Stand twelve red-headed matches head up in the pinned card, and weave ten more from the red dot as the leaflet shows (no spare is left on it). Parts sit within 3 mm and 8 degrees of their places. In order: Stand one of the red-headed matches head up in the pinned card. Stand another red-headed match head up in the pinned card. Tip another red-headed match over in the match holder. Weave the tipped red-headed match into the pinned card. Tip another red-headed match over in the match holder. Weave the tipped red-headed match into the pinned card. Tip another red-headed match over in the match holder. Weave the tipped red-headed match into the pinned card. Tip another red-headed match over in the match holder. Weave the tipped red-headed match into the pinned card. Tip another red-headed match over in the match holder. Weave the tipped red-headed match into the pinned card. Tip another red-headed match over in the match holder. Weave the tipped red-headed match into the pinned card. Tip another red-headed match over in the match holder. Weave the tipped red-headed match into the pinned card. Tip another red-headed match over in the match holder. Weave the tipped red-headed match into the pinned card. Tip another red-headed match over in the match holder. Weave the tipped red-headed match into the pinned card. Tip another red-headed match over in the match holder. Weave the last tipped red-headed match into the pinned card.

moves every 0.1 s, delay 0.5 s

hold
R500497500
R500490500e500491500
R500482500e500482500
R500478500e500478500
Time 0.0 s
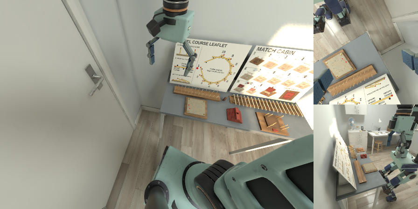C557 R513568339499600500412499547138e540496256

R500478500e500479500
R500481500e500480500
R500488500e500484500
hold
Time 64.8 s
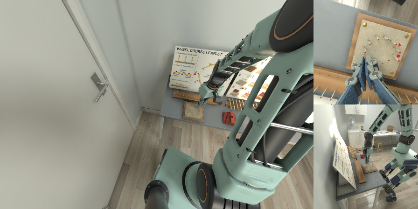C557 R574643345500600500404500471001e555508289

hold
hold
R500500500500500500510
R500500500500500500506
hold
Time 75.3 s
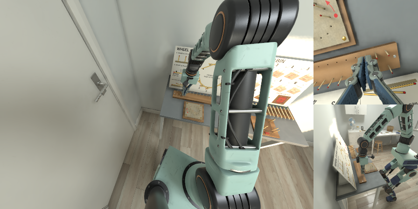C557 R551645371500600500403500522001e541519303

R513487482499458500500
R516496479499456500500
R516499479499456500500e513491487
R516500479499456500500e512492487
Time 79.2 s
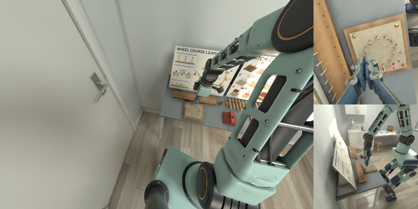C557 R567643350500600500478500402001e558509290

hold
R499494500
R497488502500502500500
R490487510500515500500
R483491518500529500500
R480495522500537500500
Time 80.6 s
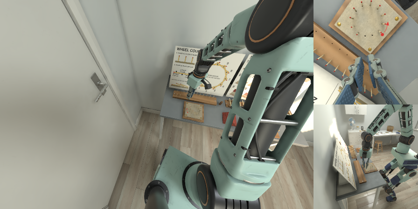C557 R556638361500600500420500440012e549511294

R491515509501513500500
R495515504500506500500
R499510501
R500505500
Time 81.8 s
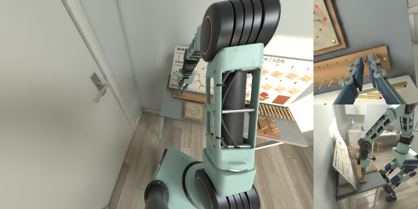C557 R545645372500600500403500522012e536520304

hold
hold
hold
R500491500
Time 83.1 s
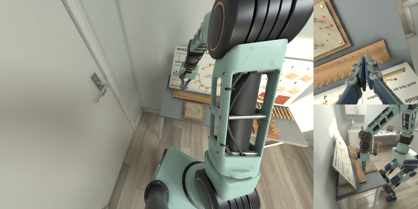C557 R547632370500600501409499542001e536514298

R514518482500518500500
R505522494
R500519499
R500512500
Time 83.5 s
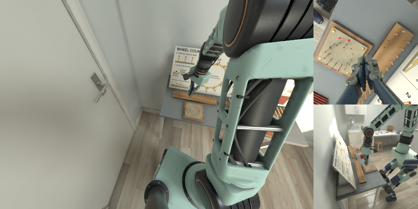C557 R558630356500600501450499587001e537508289

R500506500
R499503500500500500500
hold
R500500500
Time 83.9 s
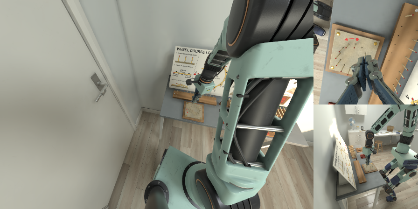C557 R563639349500600500470500596001e538509290

hold
hold
R502500501
R503501501
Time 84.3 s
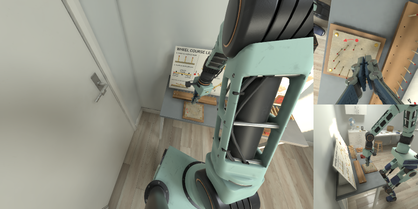C557 R563641349500600500470500595001e538509291

hold
R501500500
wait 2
R500501500
R499502500
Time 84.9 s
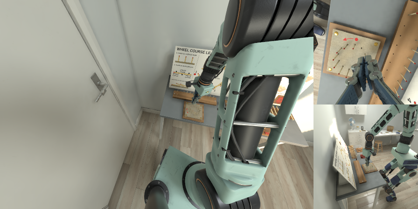C557 R564641350500600500470500596001e538510292

R499503500
R500504500
hold
hold
hold
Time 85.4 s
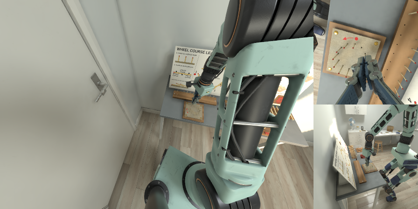C557 R564641350500600500470500595001e538510292

R500502500
R500504500
R500505500
R500504500
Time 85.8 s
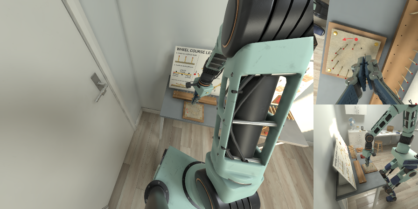C557 R564642350500600500470500595001e538510292

hold
hold
R500500500
hold
hold
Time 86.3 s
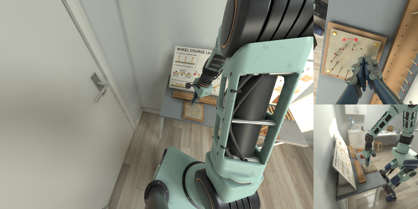C557 R564644350500600501470499595001e538511293

hold
R500500500500500500510
R500500500500500500506
hold
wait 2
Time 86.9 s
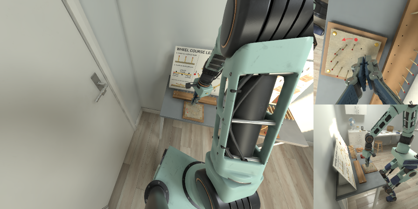C557 R564644350500600500470500595001e538511293

hold
R500494501
R497488503500498500500
R488487512500489500500
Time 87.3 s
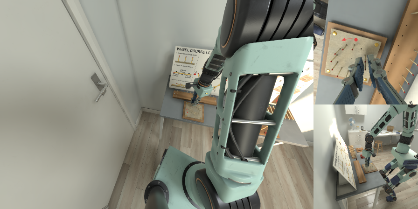C557 R564644350500600500470500595012e538511293

R478490522500479500500
R473495527499469499500
R473499526499463500500
R474500526500461500500
R475501526500462500500
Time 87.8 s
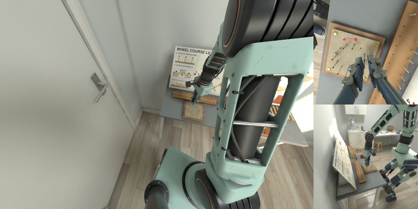C557 R562640352500600501464499593012e538510292

R474502525500466500500
R477505523500471501500
R483511516500481501500
R491516508501492500500
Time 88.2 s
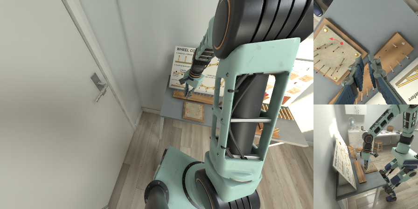C557 R550638363500600500422500562012e536513296

R495514503
R498509501
R500504500
hold
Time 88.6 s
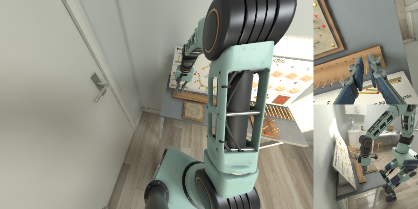C557 R540641373500600499403500524012e536518302

hold
R500500500500500500488
hold
hold
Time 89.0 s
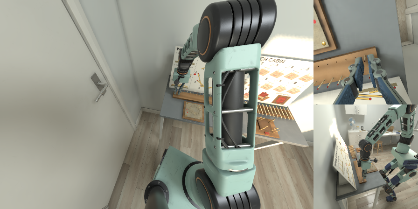C557 R539645373500600500402500522012e535520304

hold
hold
hold
hold
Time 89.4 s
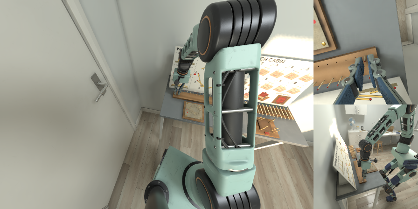C557 R539645373500600500402500522003e535520304

hold
R500492500
R501481499500501500500
R503470496500504500500
R507465492500508500500
R517475479499514501500
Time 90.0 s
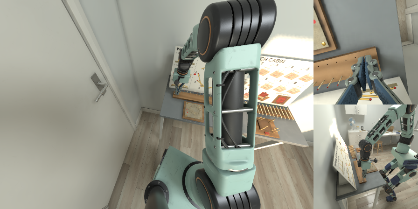C557 R539645373500600500402500522001e535520304

R527488466499520501500
R532497460500523500500
R532500460500523500500
R528505464499519500500e504490484
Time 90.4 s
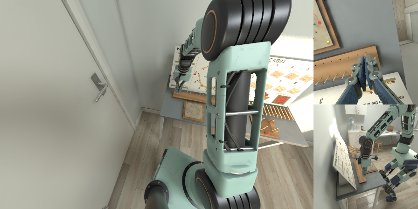C557 R540635372500600501403500526001e536515298

R524510470499514500500
R513517483499507499500
R505522494
R501519499
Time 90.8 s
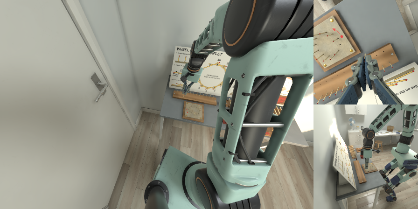C557 R552630358500600501416499554001e540507287

R500512500500500500500
R499506500
R499503500
R500501500
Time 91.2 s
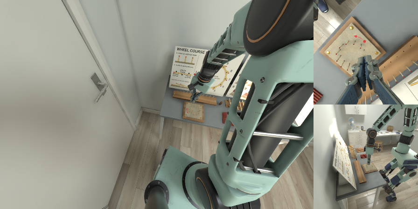C557 R560635348500600501426499568001e541506285

hold
hold
hold
R500501501
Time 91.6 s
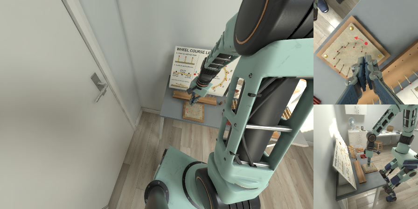C557 R560641347500600500426500568001e541508289

R499502502
R499503501
R500503500
hold
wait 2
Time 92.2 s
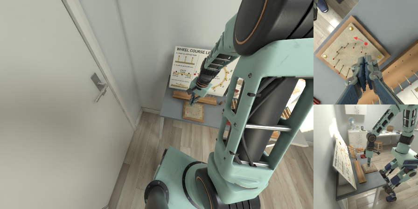C557 R560641348500600500426500568001e541508289

R500502500
R500504500
R500505500
R500504500
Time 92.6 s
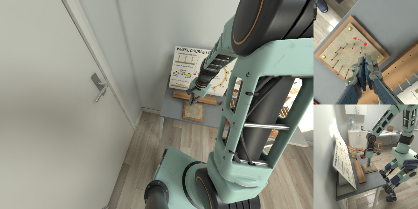C557 R560642348500600500426500568001e541508290

R500505500
hold
hold
R500500501
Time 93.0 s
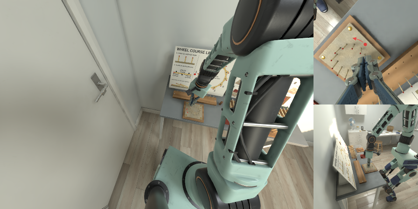C557 R560643348500600500426500568001e541509291

hold
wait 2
R500500500500500500510
R500500500500500500506
hold
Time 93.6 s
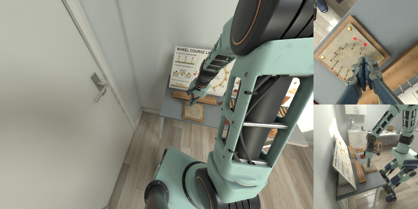C557 R560643348500600500426500568001e541509291

hold
hold
hold
R500494500500500500512
R502487500500498501500
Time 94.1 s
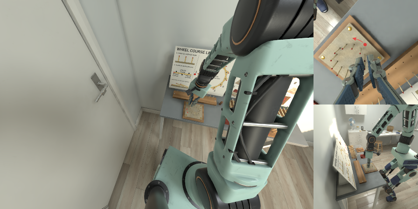C557 R560643348500600500426500568012e541509291

R510479502502488505500
R521476504503477509500
R530483507505468511500
R533494509507463512500
R534501509510461513500
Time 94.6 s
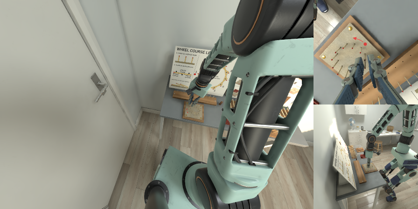C557 R560641348500600500426500567021e542508289

R532503508512462513500
R531503509514462512500
R531503510516463511500
R530504511519464510500
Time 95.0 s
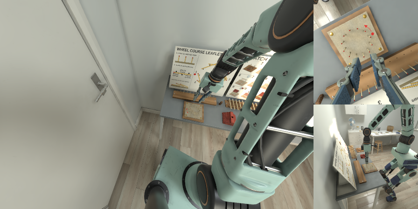C557 R570633350486599504407486534024e552506286

R530505512521465510500
R530505513522466510500e546535505
R529505514523468510500e543539504
R529506514524470509500
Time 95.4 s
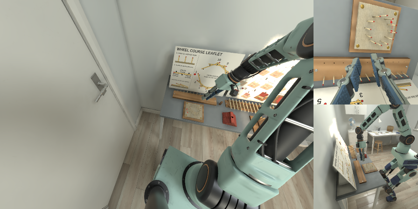C557 R584634355464593508409467475024e572513290

R528508513523475507500
R523510511519481505500
R517512509514487504500
R510512506508493502500
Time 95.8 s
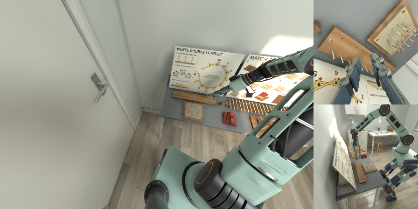C557 R598636360445583512442472423024e592526292

R504510502
R500505500
hold
hold
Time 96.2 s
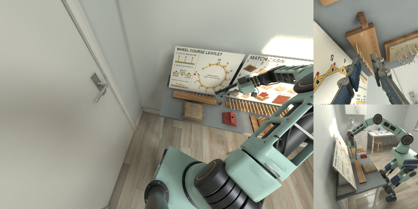C557 R609639366432572515474496403024e608545293

R500499500500500500500
hold
R500501501500500500488
R500506502
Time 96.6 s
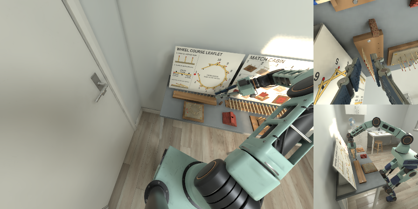C557 R611643367431571516478500402024e612552294

R499510502
R499509501
R500506501
R501504500
R500503500
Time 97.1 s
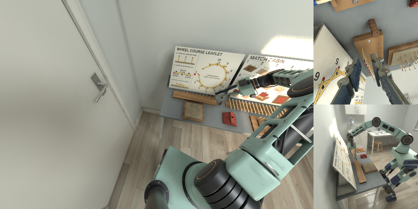C557 R611643367431571516478500402022e612553295

hold
hold
hold
R500500500500500500488
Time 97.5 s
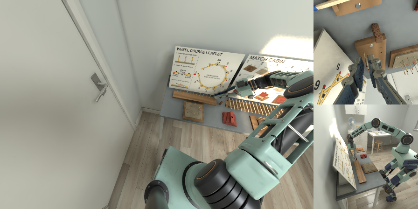C557 R611646368431571516478500402012e612555295

hold
hold
hold
hold
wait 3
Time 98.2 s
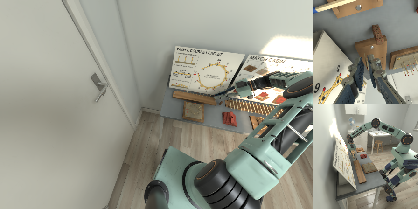C557 R611647367431571516478500402012e612555295

hold
hold
R500490500
R499480500500500499500
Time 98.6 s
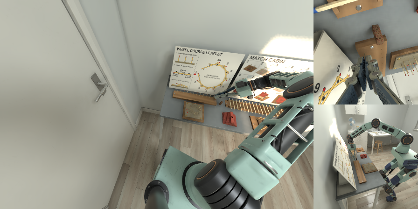C557 R611647367431571516478500402001e612555295

R491471501497501495500
R479469502494501491500
R465477503491502486500
R454489504489503482500
R448494505487504478500
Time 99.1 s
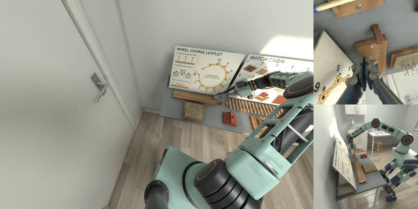C557 R610645367431571516478500402001e612554295

R449494505487504476500
R448494506487504475500
R448495506487505474500
R447495506488506473500e429494518
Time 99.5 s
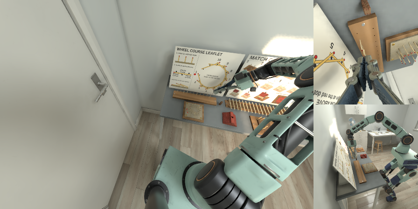C557 R599634368444582510474494404001e595532296

R449496506489505473500
R448497507490505473500
R448499507490506474500
R447501506491505475500
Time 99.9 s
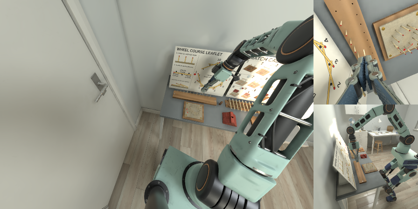C557 R576632370477597494464486408001e567520301

R450506505493504477500
R461519504494504480500
R473533502495503483500
R487537501496502488500
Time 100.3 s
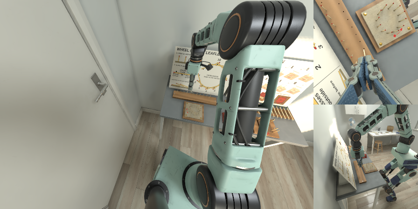C557 R553630372516596478452489413001e538526310

R496531500498501494500
R500521499
R500514499500500500500
R500508500
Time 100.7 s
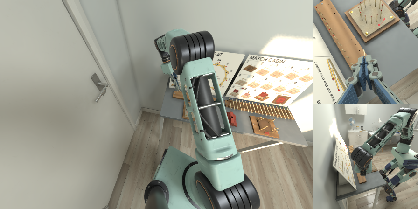C557 R534635374545583467444497417001e519547319

hold
R500501500
hold
hold
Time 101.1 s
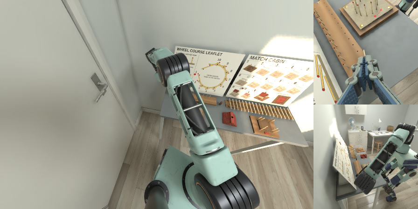C557 R531647374551578464443500418001e516556322

hold
R500504498
R500507497
R500506497
R500503499
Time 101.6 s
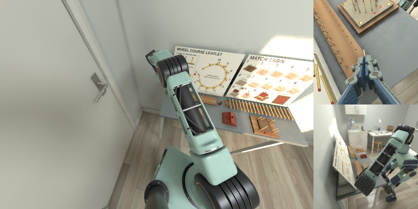C557 R531649374551578464443500418001e515557322

hold
R500501500
hold
hold
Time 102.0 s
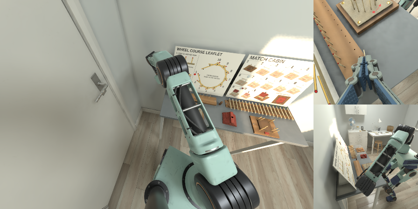C557 R531651373551578464443500418001e515557322

R500500500500500500510
R500500500500500500506
hold
hold
hold
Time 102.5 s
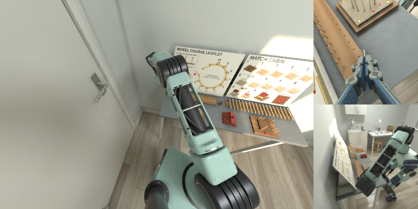C557 R531651373551578464443500418001e515557322

hold
hold
hold
R501500500
R500495499
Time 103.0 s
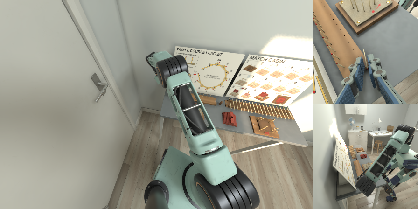C557 R531651373551578464443500418012e515557322

R499489499
R499491499
hold
R500500500
hold
R500500500501501500540
R500499499505505500540
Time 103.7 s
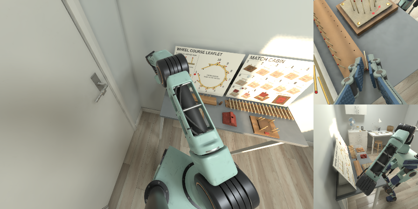C557 R531648373551578464443500418012e515555322

R500497498510510500540
R500496498516518501500
R501496497521526501500
R502495497524531502500
